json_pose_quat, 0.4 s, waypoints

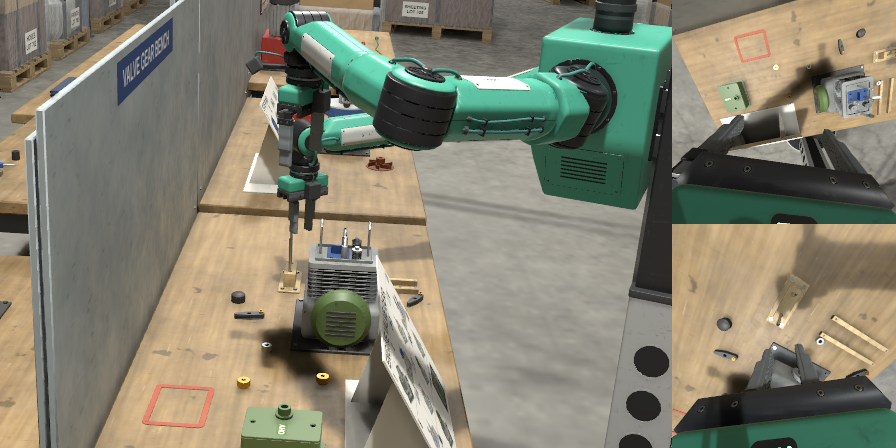R 683 -26 162, 0 0 -100, -45 -90 0, 31. L 500 385 464, 1 -1 -100, 0 -100 1, 110. Base. Camera -214 1908 933, 36 -87 -34, -91 -41 6
{"right": {"position": [0.683, -0.026, 0.162], "rotation": [0.001, -0.973, 0.229, -0.001], "gripper": 0.031}, "left": {"position": [0.500, 0.385, 0.464], "rotation": [0.003, 1.000, 0.000, 0.004], "gripper": 0.110}, "base": [0.000, 0.000, 0.000]}

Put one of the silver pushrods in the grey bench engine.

{"right": {"position": [0.700, -0.032, 0.153], "rotation": [0.001, -0.974, 0.228, 0.000]}, "left": {"rotation": [0.002, 1.000, 0.000, 0.004]}}
